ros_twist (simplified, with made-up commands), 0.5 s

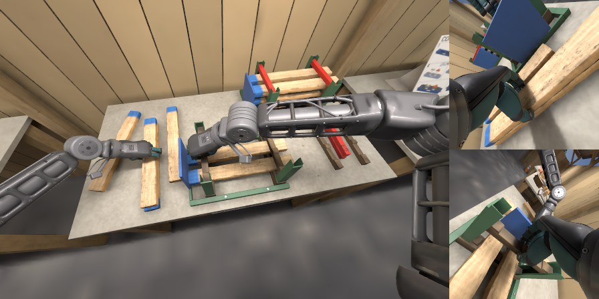R 479 18 151, 28 3 -96, -1 100 2, 17, tips 16 30 124, 24 62 126, 7 62 125, -10 42 56. L 568 249 45, 32 1 -95, -5 100 0, 50, tips 15 -14 124, 24 -79 125, 7 -79 125, -10 -40 63. Base. Head -10 60. Camera 226 -12 607, 49 -9 -87, -17 -98 0

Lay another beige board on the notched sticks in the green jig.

right_twist: {linear: {x: -0.001, y: -0.001, z: -0.106}, angular: {x: 0.00, y: 0.00, z: 0.00}}
right_gripper: {position: 0.002}
right_thumb: {thumb_x: 0.000, thumb_y: 0.000, thumb_z: 0.000}
right_index: {index_x: 0.000, index_y: 0.000, index_z: 0.000}
right_middle: {middle_x: 0.000, middle_y: 0.000, middle_z: 0.000}
right_ring: {ring_x: 0.000, ring_y: 0.000, ring_z: 0.000}
left_twist: {linear: {x: 0.000, y: 0.000, z: 0.000}, angular: {x: 0.00, y: 0.00, z: 0.00}}
left_gripper: {position: 0.035}
left_thumb: {thumb_x: -0.002, thumb_y: -0.003, thumb_z: 0.002}
left_index: {index_x: -0.001, index_y: 0.005, index_z: 0.000}
left_middle: {middle_x: -0.002, middle_y: 0.005, middle_z: -0.001}
left_ring: {ring_x: 0.000, ring_y: -0.002, ring_z: -0.010}
cmd_vel: {linear: {x: 0.000, y: 0.000}, angular: {z: 0.000}}
head: {pan: 0.00, tilt: 0.00}
